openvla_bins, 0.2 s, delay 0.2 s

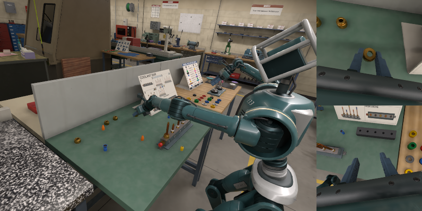R 402 -166 1235, -68 60 43, 22 -40 89, 50. L -146 57 1123, -60 39 70, 67 -24 71, 29. Base. Camera 586, 10 -90 -42

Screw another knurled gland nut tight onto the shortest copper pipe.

128 128 128 128 128 128 116 155 117 105 130 121 123 0 128 128 128
